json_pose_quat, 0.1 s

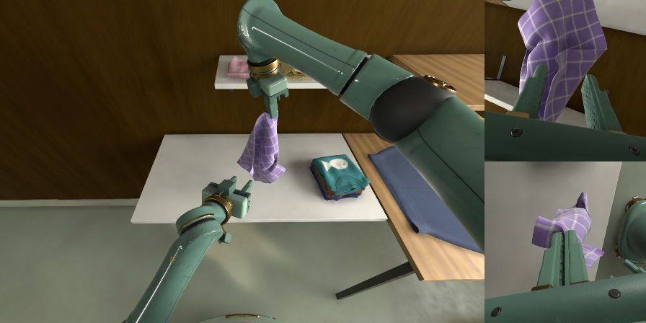R 573 -81 1145, 11 -25 -96, -93 -37 0, 2. L 448 3 992, 83 -39 -41, 38 92 -10, 39. Base. Head 0 48. Camera 122 0 1444, 67 0 -74, 0 -100 0
{"right": {"position": [0.573, -0.081, 1.145], "rotation": [0.076, 0.821, -0.554, 0.117], "gripper": 0.002}, "left": {"position": [0.448, 0.003, 0.992], "rotation": [0.523, 0.138, 0.828, -0.146], "gripper": 0.039}, "base": [0.000, 0.000, 0.000], "head": [0.002, 0.836]}

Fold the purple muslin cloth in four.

{"right": {"gripper": 0.000}, "left": {"position": [0.462, -0.008, 0.992], "rotation": [0.522, 0.126, 0.831, -0.149]}}
